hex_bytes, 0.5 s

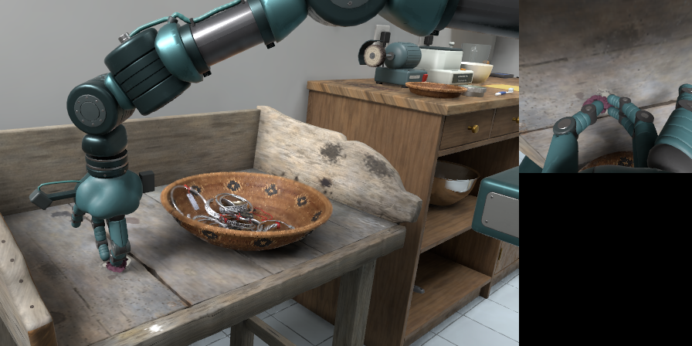R -211 364 687, 0 99 13, -54 -11 84, 5, tips 0 -13 144, 35 102 129, 12 10 147, -12 11 147, -35 102 129. Camera 384, 2 30 95, 100 -6 0

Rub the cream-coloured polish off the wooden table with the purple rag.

7B389E80F800800800F00800800800800800800800800800800800800800800800
